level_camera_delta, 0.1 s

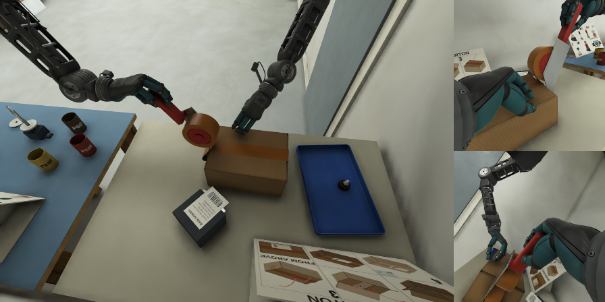R -191 398 462, 73 68 -7, 67 -73 -12, 16, tips 16 30 124, 24 61 125, 6 60 126, -10 43 56. L 15 543 501, -51 86 -8, 33 27 90, 13, tips 15 -33 124, 21 -60 125, 4 -61 125, -13 -61 121. Base. Camera 1482, -3 81 58, 100 4 0

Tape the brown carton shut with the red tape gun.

R515490497500500503485t504537484i497482492m498476484r500499501 L501505500501500500501t500500500i501500500m500500500r499495503 B500500500
